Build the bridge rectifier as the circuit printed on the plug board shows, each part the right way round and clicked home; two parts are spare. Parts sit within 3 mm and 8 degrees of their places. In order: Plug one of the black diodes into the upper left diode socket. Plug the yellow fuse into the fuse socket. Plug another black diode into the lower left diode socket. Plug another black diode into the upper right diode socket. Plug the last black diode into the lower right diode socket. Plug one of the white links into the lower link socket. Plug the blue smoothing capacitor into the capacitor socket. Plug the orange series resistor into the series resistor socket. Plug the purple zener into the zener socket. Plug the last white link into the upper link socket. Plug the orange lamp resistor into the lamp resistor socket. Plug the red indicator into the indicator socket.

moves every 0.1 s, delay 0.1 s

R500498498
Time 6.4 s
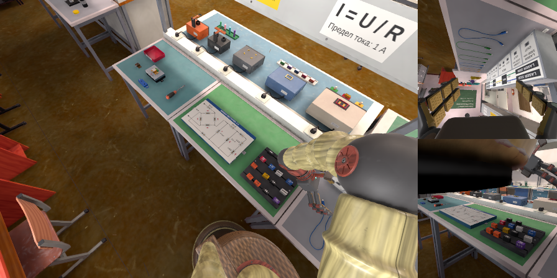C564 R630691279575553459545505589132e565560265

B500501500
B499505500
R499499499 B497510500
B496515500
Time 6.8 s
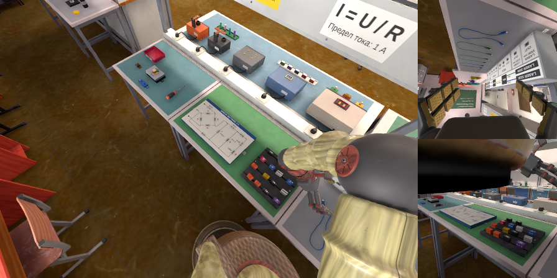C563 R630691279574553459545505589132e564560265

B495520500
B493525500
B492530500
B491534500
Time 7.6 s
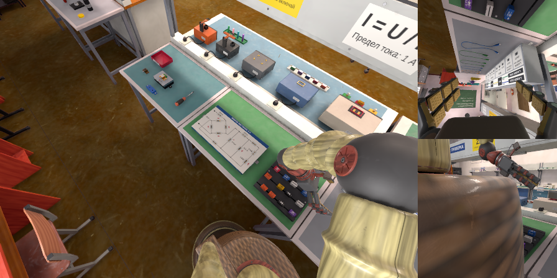C564 R630691280575553459545505589132e566560264

B487550500
B486551500
B486552500
B486553500
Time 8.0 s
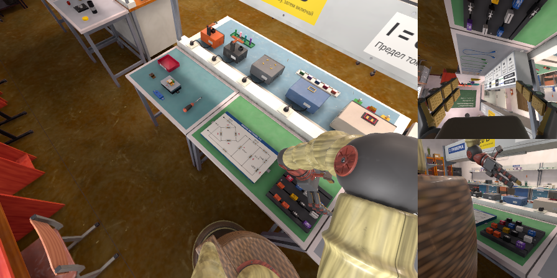C564 R630691279575553459545505589132e567560263

B487554500
B487553500
B486552499
B486551499
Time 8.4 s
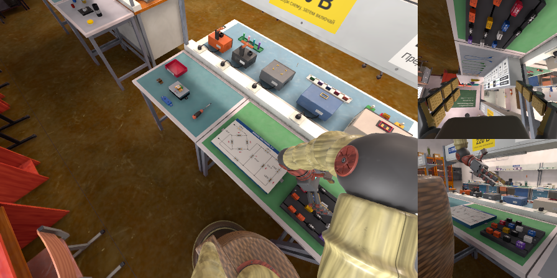C564 R630691279575553459545505589132e567560263

B487550500
B488548500
B488545500
B489541500
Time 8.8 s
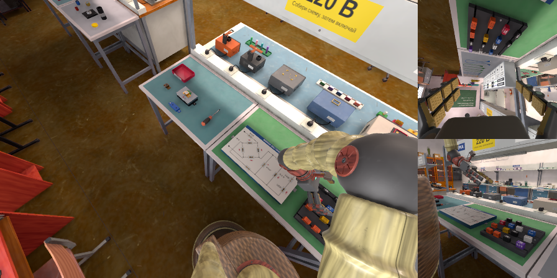C564 R630691279575553459545505589132e567560263

B490537500
B491534500
B492530500
B494525500
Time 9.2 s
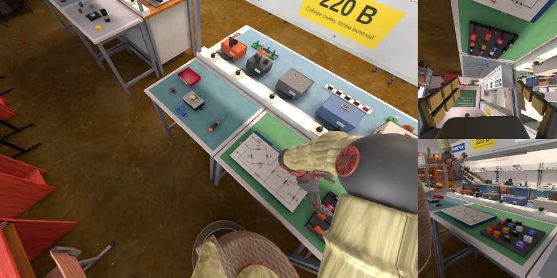C564 R630691279574553459545505589132e566560263

B495520500
B496515500
B497510500
B499505500
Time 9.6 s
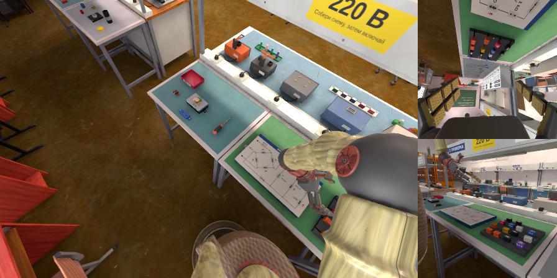C564 R631691279575553459545505589132e566560264

hold
hold
hold
hold
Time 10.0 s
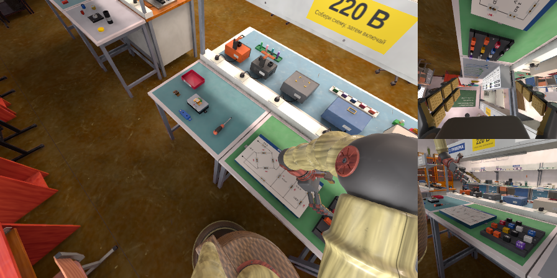C564 R630691279574553459545505589132e565560265

R500500497500501501460
R502503494499502503460
R506508489498505507460
R510513484497507511500
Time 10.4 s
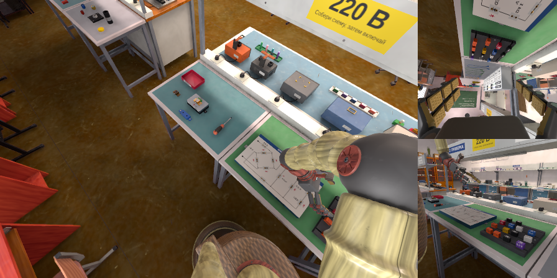C564 R631692278572554457547507588132e566560265

R513518480497509514500
R514521478498509516500
R514522478500510517500
R514521479501509517500
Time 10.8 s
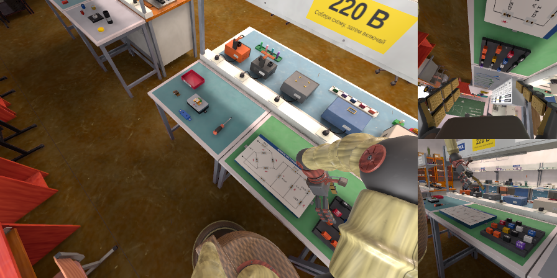C564 R636701270553565446555522581131e575562265

R514522480503509517460
R515523481505509516460
R517523481507508516460
R518523481508508515460
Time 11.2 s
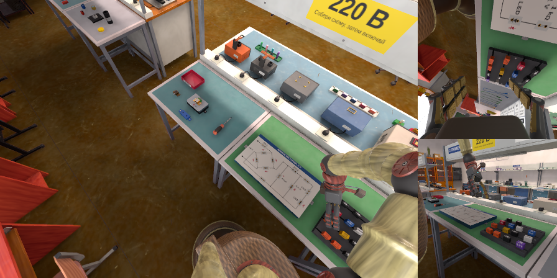C564 R643711263529577444558533574102e589565262

R520523482510508514460
R521524482512507513460
R525523482514507511461
R528523480516507510500
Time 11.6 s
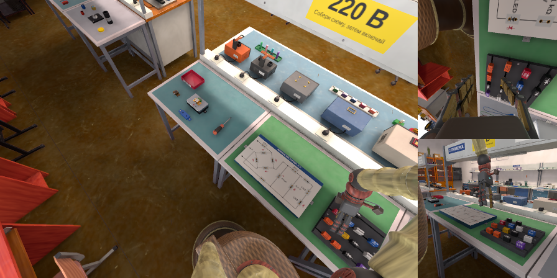C564 R651721256506589454559534573065e604569254

R532519480517506507500
R535516478518506504500
R539516476518506501500
R540518474517506498500
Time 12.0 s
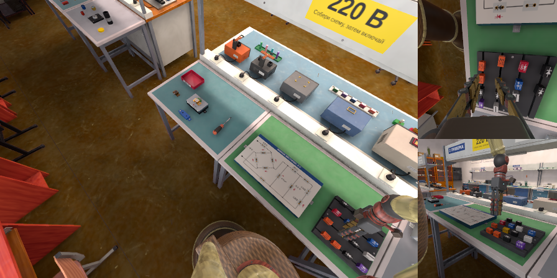C564 R665730248493597477564522574040e618573241

R537520474514505496500
R532519477511505495500
R523516482508503495500
R515512487505502495500
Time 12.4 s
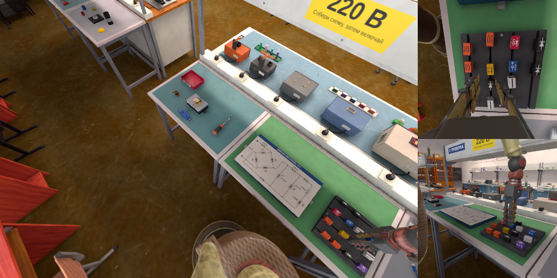C563 R681739238496600496570506571040e629580227

R508506493503501496500
R502502497
R499500500
hold
